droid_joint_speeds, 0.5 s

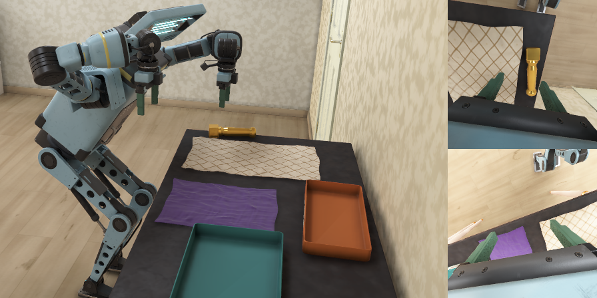R joints 46 119 19 121 131 -99 36, 336 -379 244, 0 0 -100, 0 100 0, 110. L joints 144 13 -87 87 108 -98 78, 499 8 162, 0 0 -100, -3 100 0, 74. Torso joints 277. Base. Camera 952 -1958 827, -20 90 -39, 97 24 5

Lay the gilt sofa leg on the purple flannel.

[0.00, 0.00, 0.00, 0.00, 0.00, 0.00, 0.00, 0.00, -0.08, 0.15, -0.09, 0.16, -0.08, 0.11, 0.46, 0.46, 0.000, 0.000, 0.000, 0.000]
